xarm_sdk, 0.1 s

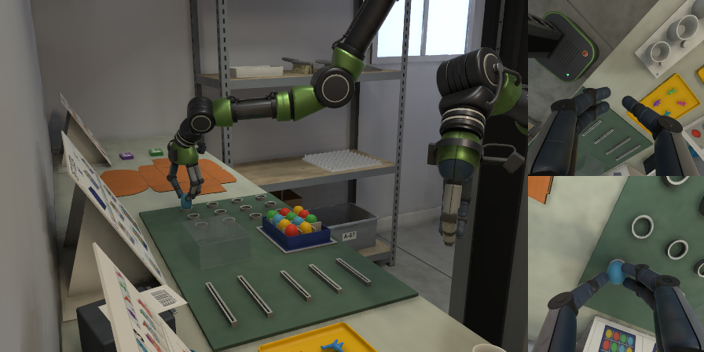R 606 -453 858, 0 0 -100, -57 82 0, 17, tips 0 -19 145, 12 16 147, -12 16 147. L 378 290 981, 0 0 -100, 77 64 0, 16, tips 0 17 146, 12 -16 146, -12 -16 146. Base. Camera 905 803 1266, -38 -88 -27, -92 40 -2
right.set_servo_cartesian([606.1, -452.7, 857.8, 179.9, 0.1, -145.4])
right.set_gripper_position(117)
right.move_thumb(0.0, -18.6, 145.5)
right.move_index(11.5, 15.6, 147.0)
right.move_middle(-11.5, 16.2, 146.8)
left.set_servo_cartesian([378.4, 289.7, 981.2, -179.9, 0.2, 129.8])
left.set_gripper_position(106)
left.move_thumb(0.0, 17.1, 145.6)
left.move_index(11.5, -15.7, 146.4)
left.move_middle(-11.5, -15.7, 146.4)
base.move(0.0, 0.0, 0.0)

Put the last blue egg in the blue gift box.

right.set_servo_cartesian([606.3, -452.7, 860.8, 179.9, 0.1, -145.4])
right.set_gripper_position(8)
right.move_thumb(0.0, -10.0, 141.9)
right.move_index(11.5, 9.1, 144.4)
right.move_middle(-11.5, 9.6, 144.3)
left.set_servo_cartesian([378.7, 289.3, 981.2, -179.8, 0.3, 129.8])
left.set_gripper_position(104)
left.move_thumb(0.0, 17.1, 145.7)
left.move_index(11.5, -15.8, 146.3)
left.move_middle(-11.5, -15.8, 146.3)
base.move(0.0, 0.1, 0.0)
